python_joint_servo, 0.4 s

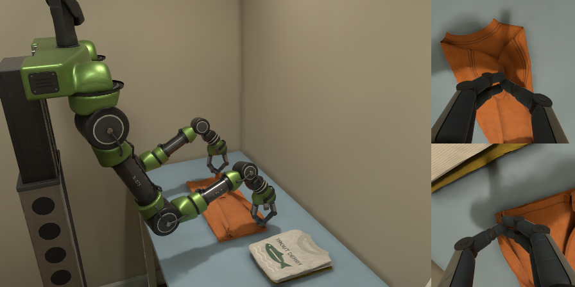R joints -12 16 90 -18 -70 -152, 621 -142 834, 0 0 -100, -97 26 0, 0, tips 0 -4 140, 12 6 144, -12 6 144. L joints 3 11 107 14 -80 160, 577 223 892, 0 1 -100, 94 -33 0, 0, tips 0 5 141, 12 -6 144, -12 -7 144. Torso joints 609. Base. Camera 37 -1225 1693, 32 86 -39, 93 -36 -3
right.servo_j([-0.205, 0.281, 1.565, -0.317, -1.216, -2.660])
right.gripper.move(0.000)
right.move_thumb(0.000, -0.004, 0.140)
right.move_index(0.012, 0.006, 0.144)
right.move_middle(-0.012, 0.006, 0.144)
left.servo_j([0.056, 0.190, 1.868, 0.246, -1.401, 2.789])
left.gripper.move(0.000)
left.move_thumb(0.000, 0.005, 0.141)
left.move_index(0.012, -0.006, 0.144)
left.move_middle(-0.012, -0.007, 0.144)
torso.move(0.609)
base.move(0.000, 0.000, 0.000)

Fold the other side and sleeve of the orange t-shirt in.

right.servo_j([-0.202, 0.263, 1.583, -0.298, -1.208, -2.692])
right.move_thumb(0.000, 0.012, 0.131)
right.move_index(0.012, -0.009, 0.137)
right.move_middle(-0.012, -0.009, 0.137)
left.servo_j([0.061, 0.083, 1.921, 0.259, -1.354, 2.762])
left.move_thumb(0.000, -0.013, 0.131)
left.move_index(0.012, 0.010, 0.136)
left.move_middle(-0.012, 0.009, 0.136)
